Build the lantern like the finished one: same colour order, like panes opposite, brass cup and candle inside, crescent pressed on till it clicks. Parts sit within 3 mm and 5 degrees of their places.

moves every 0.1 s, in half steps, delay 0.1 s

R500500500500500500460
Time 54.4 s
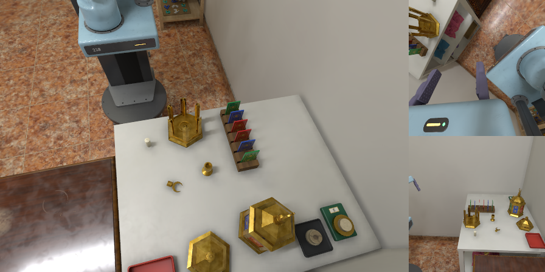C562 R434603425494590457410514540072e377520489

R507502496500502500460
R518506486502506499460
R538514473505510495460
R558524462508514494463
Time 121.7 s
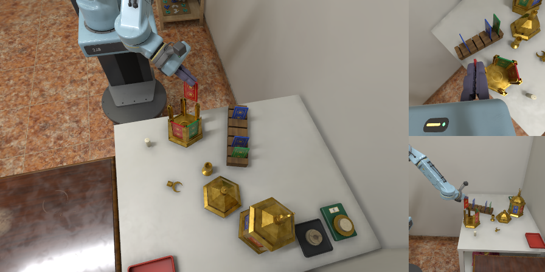C562 R498628357576556467460500408002e461547436

hold
hold
R501502498500502500500
R499504496
R499506496499502502500
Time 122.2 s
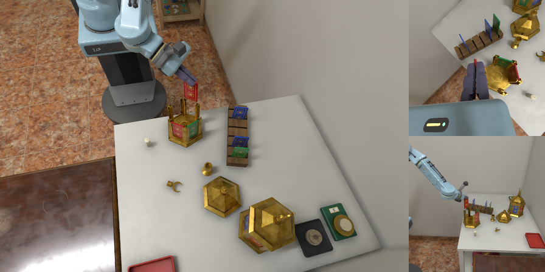C562 R498628357576556467460500408002e462547436

R499508496
R501510498
R499510498
R498510499
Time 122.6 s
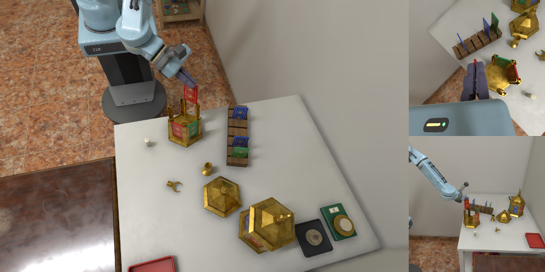C562 R498630356575556466459499409002e463549435

R500510500
R500510500
R500510500
R500508500
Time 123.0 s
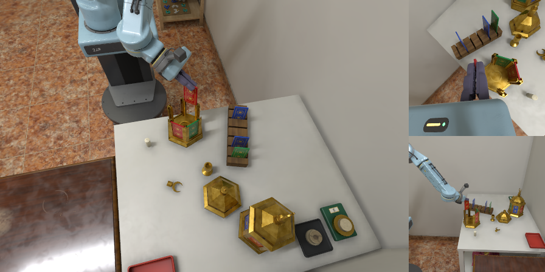C562 R498632356575556466459500409002e463549434

hold
hold
hold
R500510500
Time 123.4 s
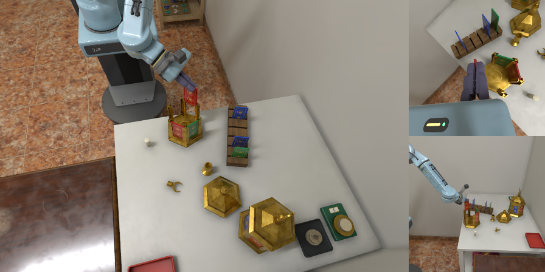C562 R498633356575556466459500409002e463550434

R500522500
R500534500
R500540500
R500544500
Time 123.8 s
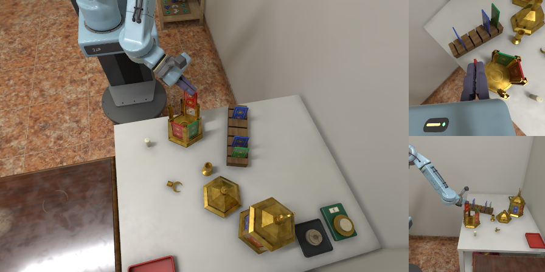C562 R498640356575556466459499409002e466554431

R500544500
R500540500
R500536500
R500528500
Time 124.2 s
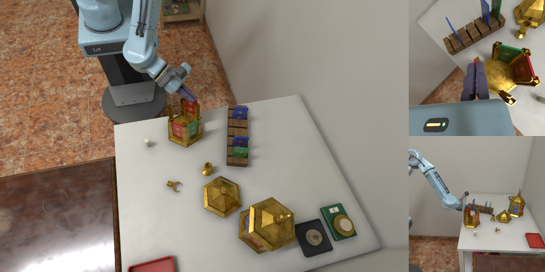C562 R498649356575556466459500409002e469560427

R500520500
R500514500
R500512500500500500510
R500508500500500500507
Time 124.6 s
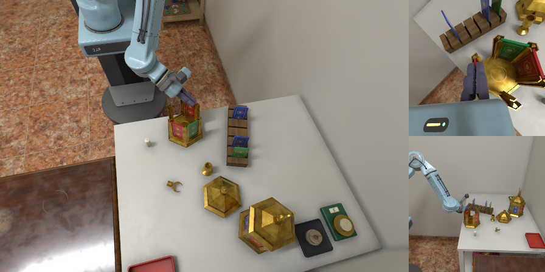C562 R498652356576556466459500409002e470562426

hold
hold
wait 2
R501484498e500494508
R501466496500500500503
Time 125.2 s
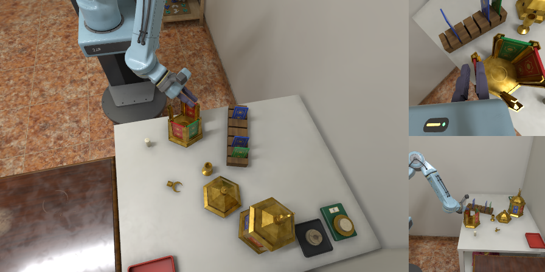C562 R498653356575556466459500409013e470562426

R517444498500496500500
R538436496500490500500
R571460497500482500500
R597496493502478501500
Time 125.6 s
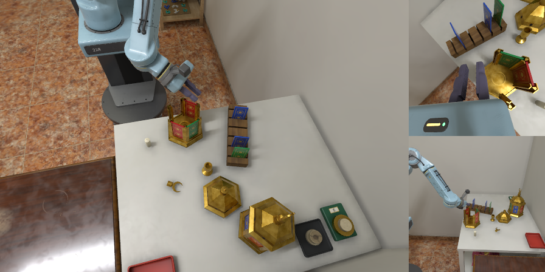C562 R502642356577556469463500407016e468557430

R612514493502474499500
R612514493501474498500e530556479
R608512492499474498500
R605516495500474500500
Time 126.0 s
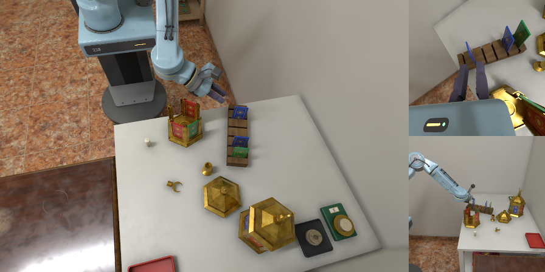C562 R524643354581556483480501402016e472565427

R574524495500482500500
R540528496501490498500
R517520498
R502508499
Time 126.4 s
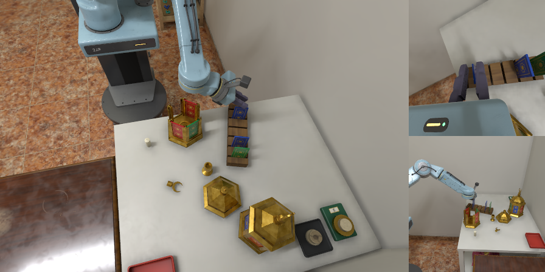C562 R541648353583556495494501400016e476577421

hold
hold
hold
R501508504
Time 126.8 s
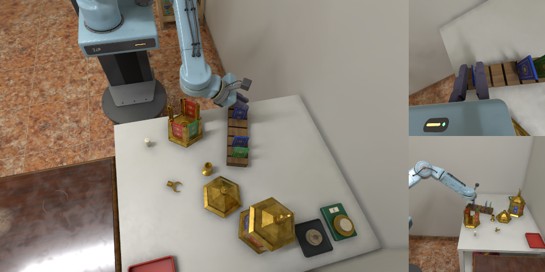C562 R541648353583555495494501400016e476577421

R499518510
R500526515498500501500
R500526515
R499526510
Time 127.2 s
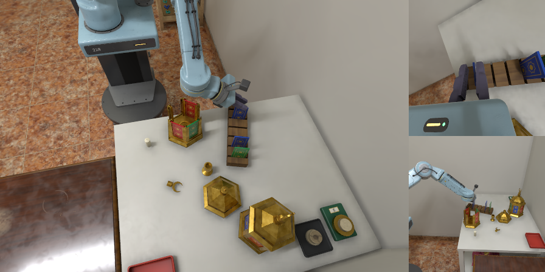C562 R541653356583556495494500400016e478579422

R498522506
R499514502
R501506502
hold
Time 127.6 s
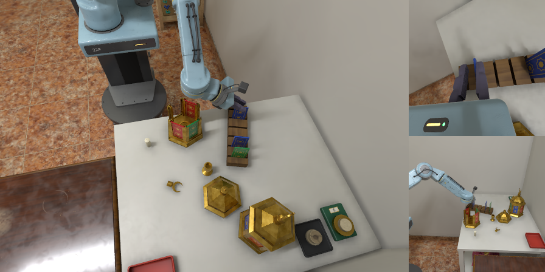C562 R541656357583556495494500400016e479580422

R500500500500500500484
hold
hold
hold
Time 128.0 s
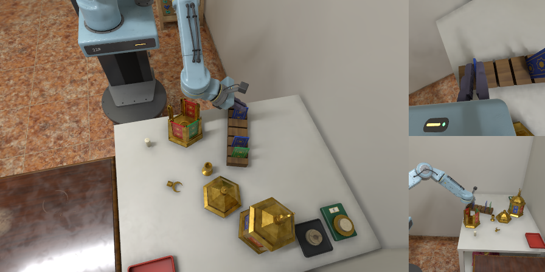C562 R541656357583556495494500400003e479580422

hold
hold
hold
hold
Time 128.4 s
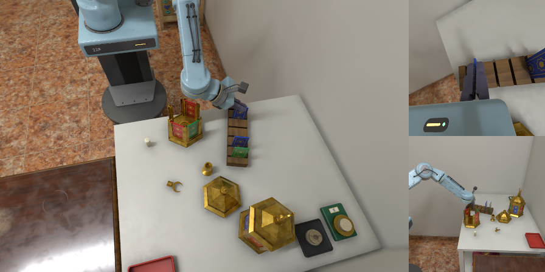C562 R541656357583556495494500400002e479580422

R500486500
R500466500
R500436500
R498412499500502500500e485450523
